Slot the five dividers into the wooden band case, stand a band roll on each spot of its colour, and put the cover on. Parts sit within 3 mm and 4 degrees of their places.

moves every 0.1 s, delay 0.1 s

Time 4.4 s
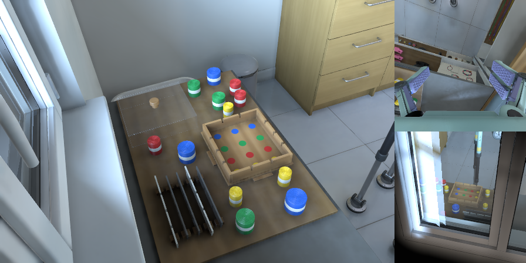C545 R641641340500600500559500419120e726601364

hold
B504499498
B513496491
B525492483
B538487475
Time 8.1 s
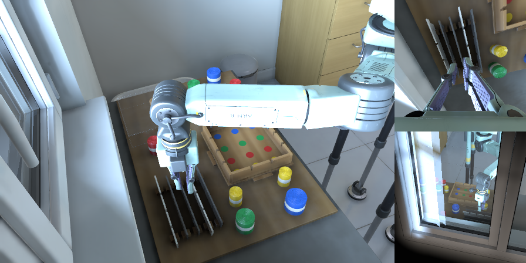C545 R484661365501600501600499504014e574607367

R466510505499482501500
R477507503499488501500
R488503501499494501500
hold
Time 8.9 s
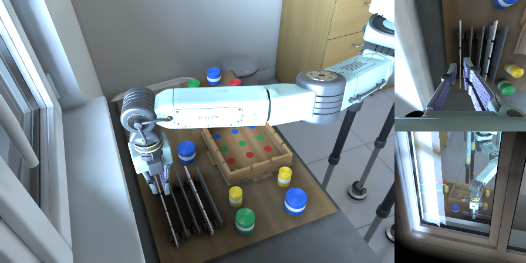C545 R468665367500600500595500532014e558612379

R502527494
R501527495
R501527496
R500524497
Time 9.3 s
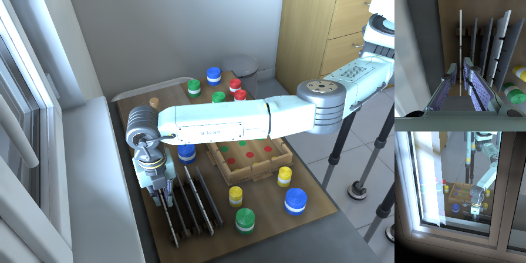C545 R469677365500600500595500532014e559617377

R501520498
R500515500
R500509500
hold
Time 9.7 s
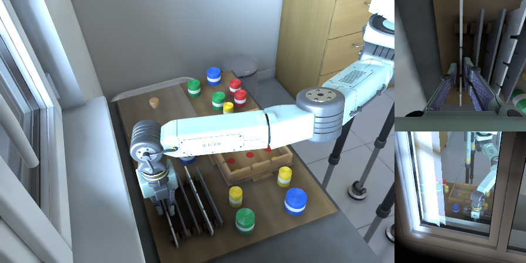C545 R469685364500600500595500532014e559621375

hold
R500499500500500500486
hold
hold
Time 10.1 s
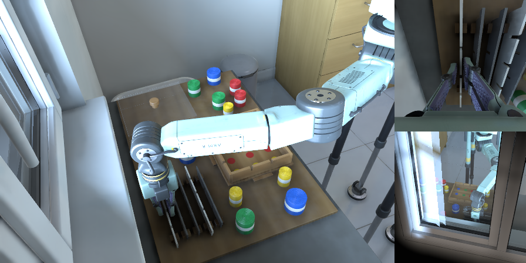C545 R469685364500600500595500532013e559621375

hold
hold
hold
hold
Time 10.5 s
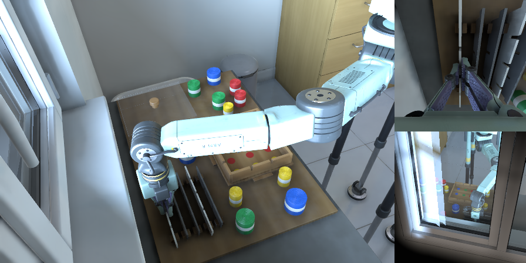C545 R469685364500600500595500532003e559621375

hold
hold
hold
R500488500
R500475501
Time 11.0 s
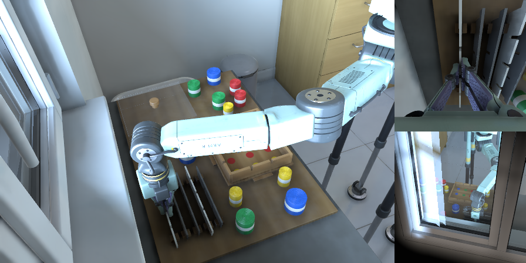C545 R469685364500600500595500532003e559621375

R501464501
R504462504501500500500
R514469511502500500500
R524480520
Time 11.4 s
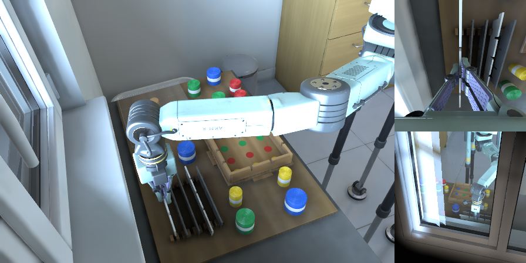C545 R470672365500600500595500532003e560615376

R533490526501500500500
R537497531
R539500533
R541500534502500499500
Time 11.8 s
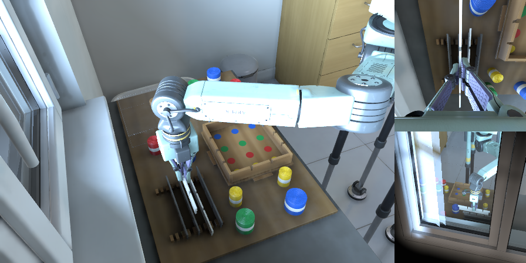C545 R484666378499600501595501532003e573608367

R540500533
R540501533e525496488
R539501533e522503488
R540500534502500500500
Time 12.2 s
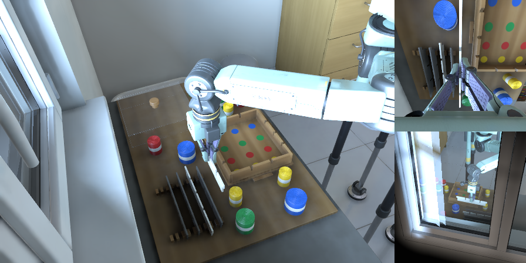C545 R501666393499600502595501532003e586604361

R540500533
R540500533
R539500533
R539500533502500499500e511510493
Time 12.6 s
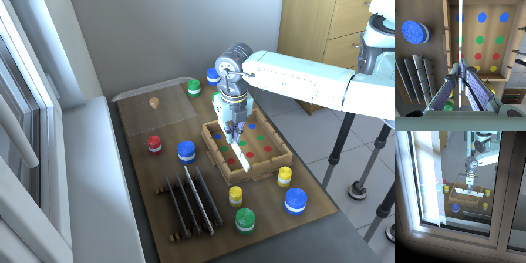C545 R518666408498600503595501532003e595602358

R536501531e508517491
R531504527502500500500
R522509519502500500500
R511513510
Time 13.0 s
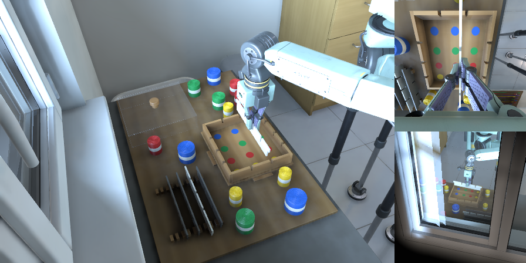C545 R533667421497600505595501532003e600605356

R503510503
hold
hold
hold
R500500500
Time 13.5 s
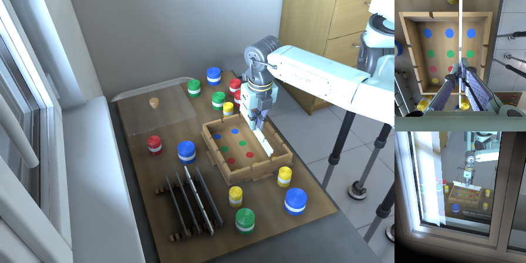C545 R534670422498600506595500532003e600607355

R500501500
R500503500501499500500
R500505500
R500505500
R500505500
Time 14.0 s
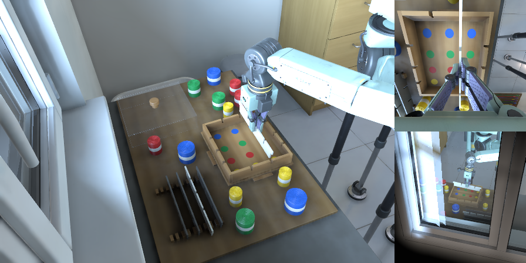C545 R534672422498600507595500533003e601608355

R500505500
R500506500
R500505500
R500505499
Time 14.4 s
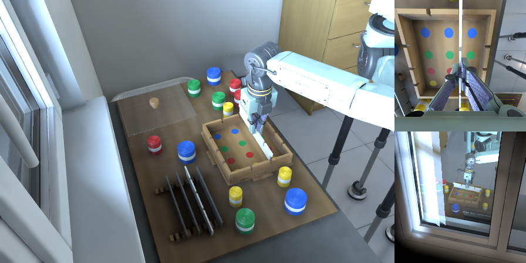C545 R534675422498600507595500533003e600609355

R501505499
R501505499
R500505499
R500506499499500500500
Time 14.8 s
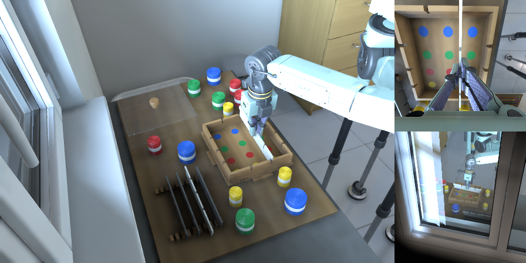C545 R535677422498600507595500533003e600610354

R500506500
R500505500498500499500
R500505501497500499500
R500505501497500499500
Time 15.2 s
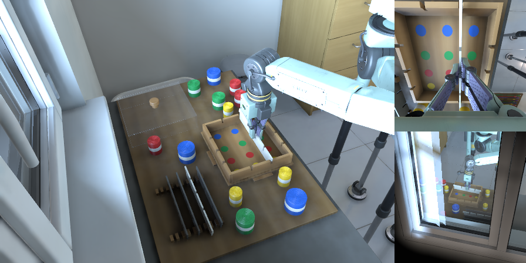C545 R534679422499600505595500533003e599610355

R500505501
R500505501498500500500
R500505501498500499500
R500505501498500499500
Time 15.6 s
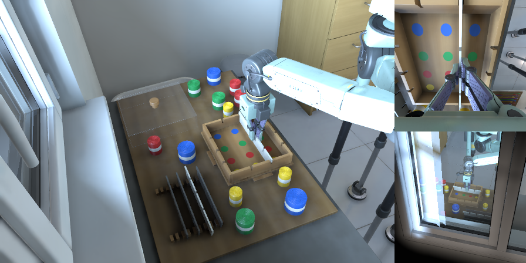C545 R535682422500600501595500533003e596609356

R500505500
R500504500
R500503500
hold
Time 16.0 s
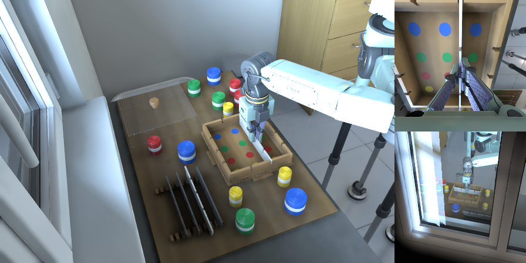C545 R534683422500600500595500533003e595609356

hold
R500500500
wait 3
R500500500500500500510
R500500500500500500508
hold
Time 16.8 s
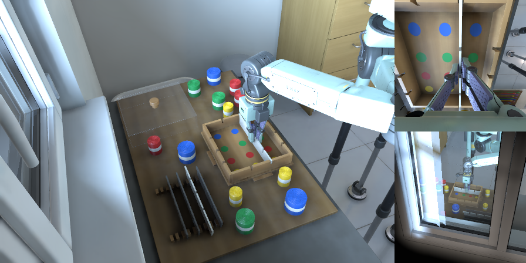C545 R534683422500600500594500533009e595609356

hold
R500495500
R500483500
R499471499
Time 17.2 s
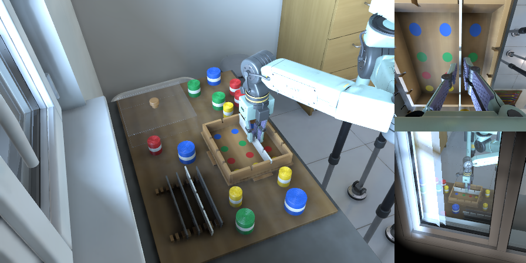C545 R534681422500600500595500533014e595609356

R497463496
R490465489
R478478478
R468489468
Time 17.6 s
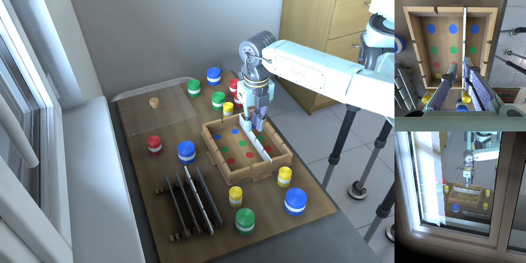C545 R531667419500600500595500533014e598603357

R464497463
R461500460
R460501460
R460501460
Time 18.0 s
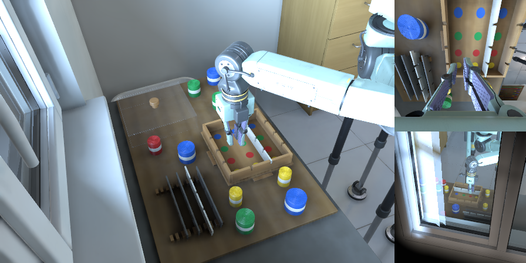C545 R516665402501600501594499533014e595606357

R461501459
R461501460
R462501462
R467501466
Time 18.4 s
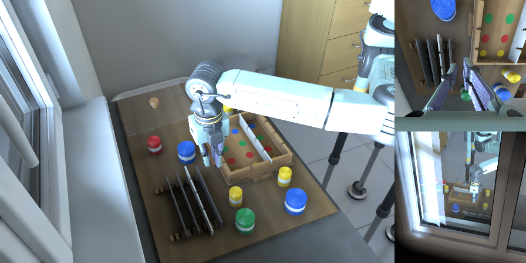C545 R499665385501600501594499533014e587609359

R475501474
R483501483
R492501493
R498500498499501501500
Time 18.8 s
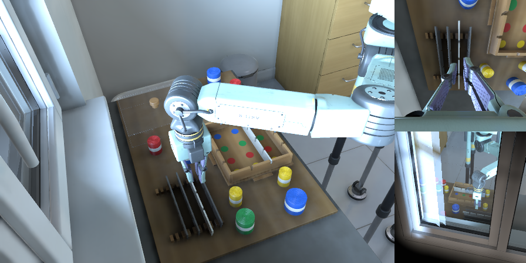C545 R490665375501600501594499533014e579611362

hold
hold
R501510498
R501520496
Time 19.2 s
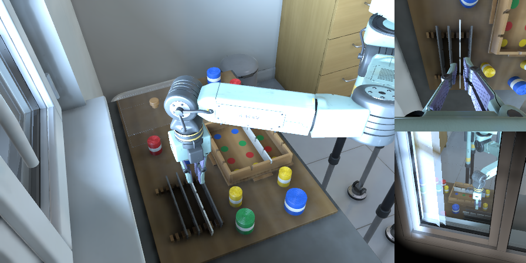C545 R490665374500600500595500532014e579611362

R501526495
R501527495
R501526496
R500524497
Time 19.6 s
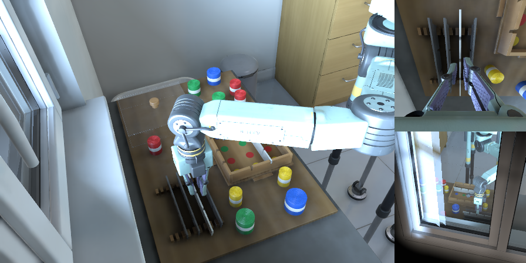C545 R490677372500600500595500532014e580616361

R501521498
R501516500
R500509500
hold
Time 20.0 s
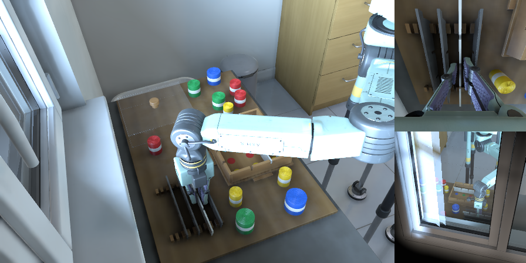C545 R491685372500600500595500532014e580620360

hold
R500500500500500500486
hold
hold
hold
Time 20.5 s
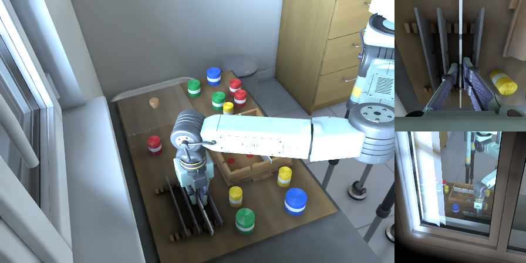C545 R491685372500600500595500532009e580621360

hold
hold
hold
hold
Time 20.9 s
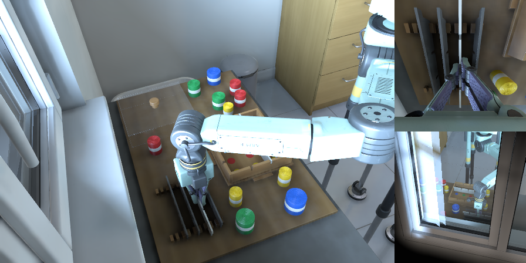C545 R491685372500600500595500532003e580621360

hold
hold
R500487500
R500474500500498500500
R501469501500491500500
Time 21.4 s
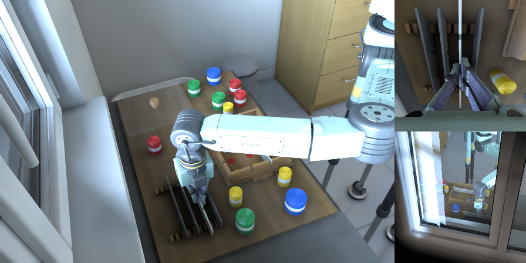C545 R491685372500600500595500532003e580620360

R502470502501483500500
R504474505501474500500
R506479509501468501500
R509487514501465501500
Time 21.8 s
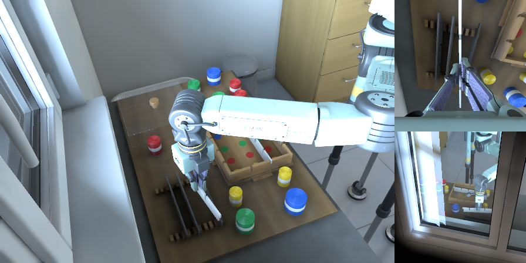C545 R491671373500600501584500554003e581613361

R511492517501465500500
R512496519501464500500
R512499520501464500500
R513500519501465500500
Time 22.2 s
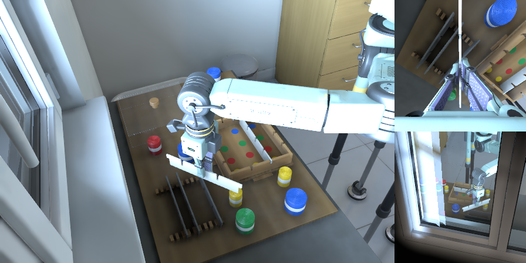C545 R496666380498600501544500590003e586607360

R513500519500464500500
R513500520500463500500e506495499
R513500519500464500500e505502497
R513500518500465500500e504500498
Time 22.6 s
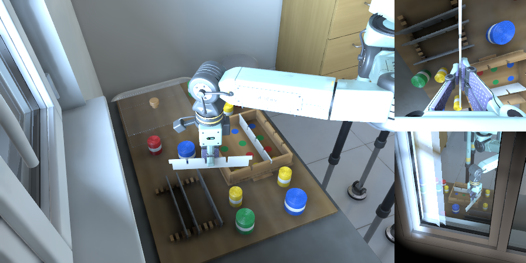C545 R501666389497600499491500600003e589603360

R512500519500465500500e502504498
R512499520500464500500e502501499
R513500520500463500500e501496501
R513499520500463500500e500501499
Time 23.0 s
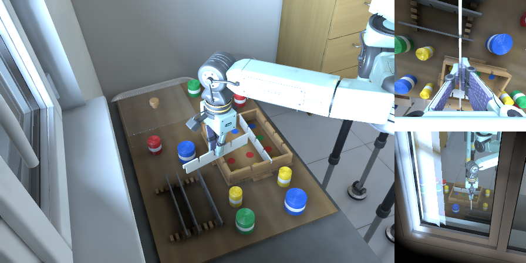C545 R507667397497600498442500582003e590604360

R513500520500464500500e498502500
R513501519500464500500e499496502
R513500519500464500500e497501501
R513499519500464500500e496502501
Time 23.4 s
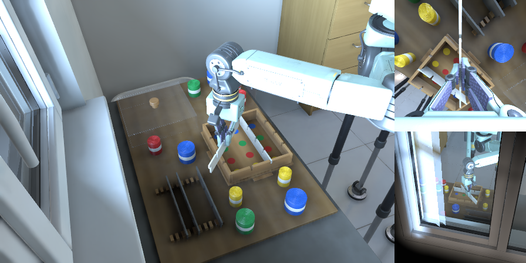C545 R512667406498600496408500539003e590603360

R513501519500464500500e496497503
R512502518499466500500e494502502
R511503516499470499500e492504502
R508509512499480499500e493503502
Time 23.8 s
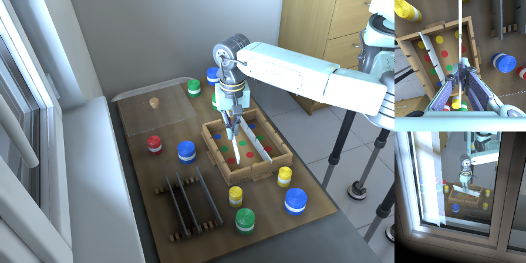C545 R518667414500600494401500487003e588603361

R504512507499490500500
R502508503500497500500
R501503501
hold
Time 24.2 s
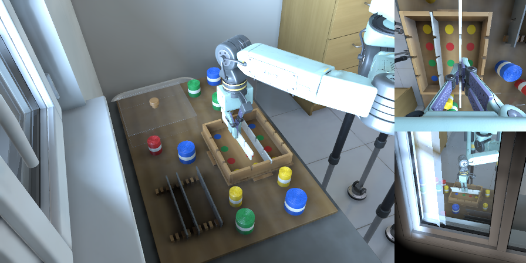C545 R520671418502600493405500468003e586604361

hold
R500501499
R500503499
R500504499
R500505500
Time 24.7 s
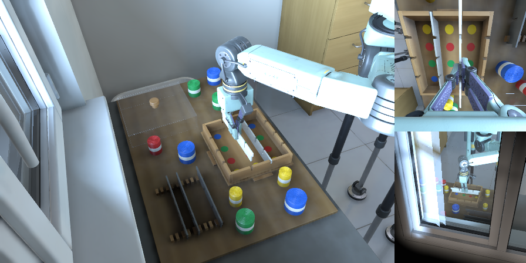C545 R520672418502600494405500468003e586605361

R500505500
R500505500
R500505500
R500505500
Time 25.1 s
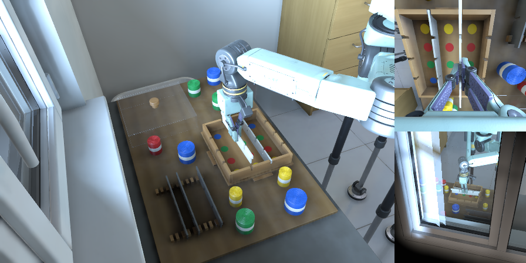C545 R520674418502600494405500468003e586606361

R500505501
R500505501
R500505501
R499506501
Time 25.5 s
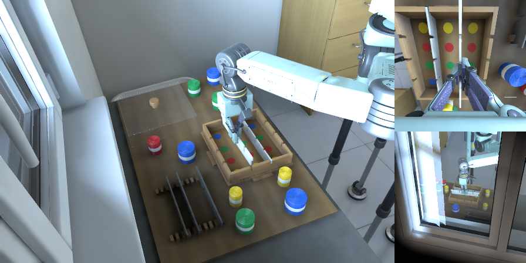C545 R520676418502600494405500468003e585606361

R499506501
R500505501501500500500
R500505500502500501500
R500505500502500501500
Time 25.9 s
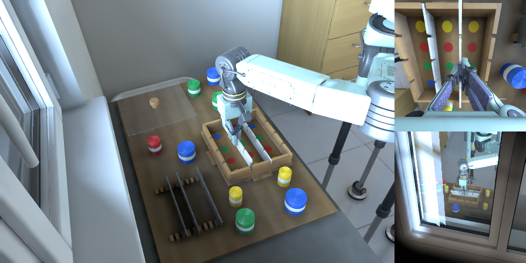C545 R520678418502600495405500468003e585608361

R500505499502500501500
R500505499502500501500
R501505499502500501500
R501505499502500500500
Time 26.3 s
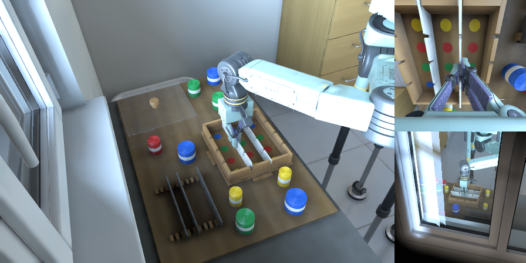C545 R520681418500600498405500468003e586610359

R500505499502500500500
R500506500502500500500
R500505500
R500503500
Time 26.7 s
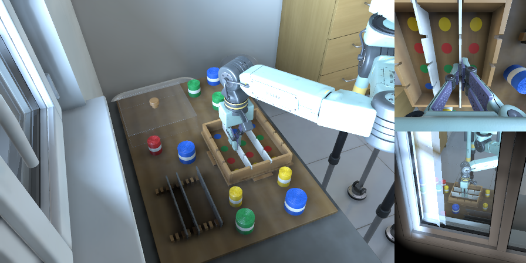C545 R520683418500600501405500468003e587612358

R500502500
hold
hold
R500500500
hold
hold
hold
R500500500500500500510
R500500500500500500508
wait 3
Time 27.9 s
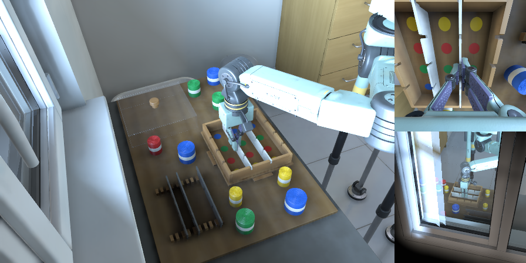C545 R520683418500600500405500468004e587612358

hold
hold
hold
R500496500
R500485500
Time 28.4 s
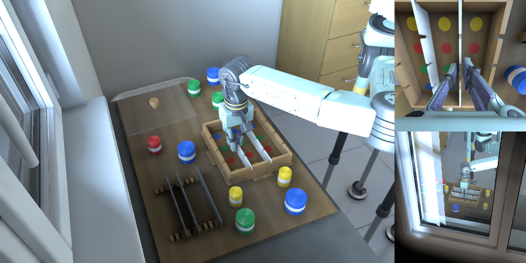C545 R520683418500600500405500468014e587612358

R500472498
R499464497
R495464490
R487475477
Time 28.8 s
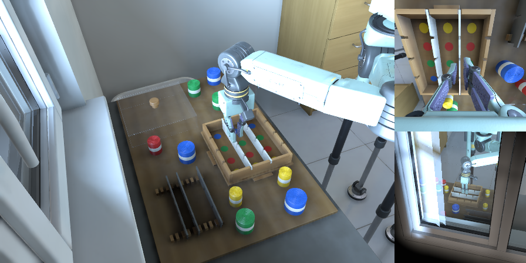C545 R519671416500600500405500468014e589607359

R481487465
R477496458
R476500455
R475500453e497510498
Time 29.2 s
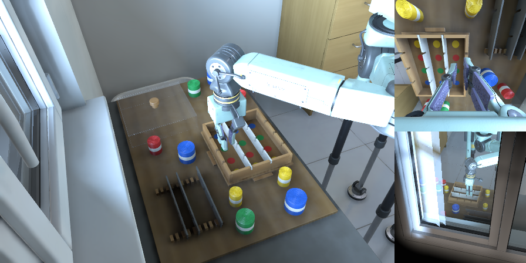C545 R511665401500600501405501468014e591606358

R475500453499499501500
R476501456
R480501463
R485500473
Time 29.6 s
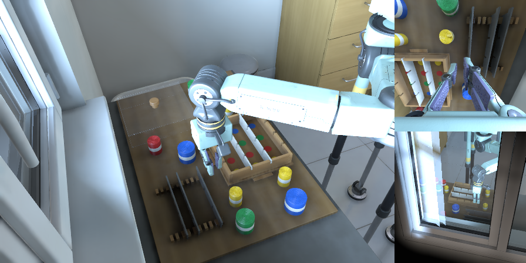C545 R501665381500600501405500467014e589610358

R490500482
hold
R499501498
hold
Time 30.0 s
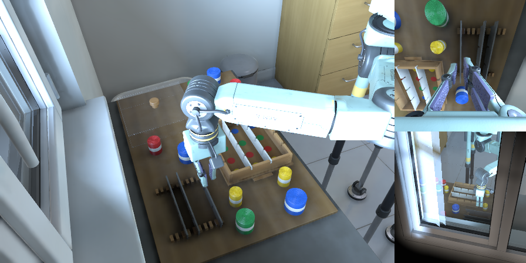C545 R498665374500600500405500467014e587610359

R500500500
R500503500
R499513500
R499522500
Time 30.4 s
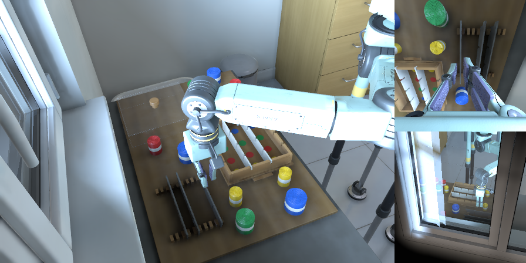C545 R498666374500600500405500467014e587611359

R500527500
R500528499
R500526500
R500522500
